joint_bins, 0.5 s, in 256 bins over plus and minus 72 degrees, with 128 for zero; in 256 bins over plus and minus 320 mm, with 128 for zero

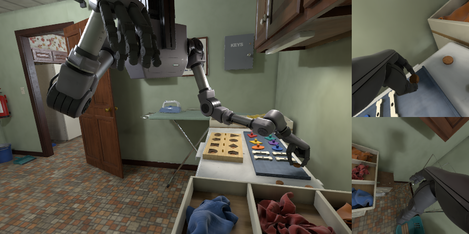R joints 36 42 127 48 -115 26, 487 -386 489, 0 0 -100, 100 0 0, 96, tips 15 -12 123, 26 105 124, 5 106 125, -16 106 122, -40 102 103. L joints 17 0 68 -24 -52 41, 577 324 55, 3 1 -100, -85 -52 -3, 14, tips 14 -24 124, 22 -62 126, 5 -43 69, -11 -40 61, -27 -39 55. Torso joints 792. Base. Camera 797 -548 460, -75 62 -22, 64 76 -5

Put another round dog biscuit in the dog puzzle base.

128 128 128 128 128 128 255 128 128 128 128 128 128 128 128 128 128 128 128 128 128 128 93 126 174 117 107 148 0 128 128 128 128 128 128 128 128 128 128 128 128 128 128 128 128 128 128 128
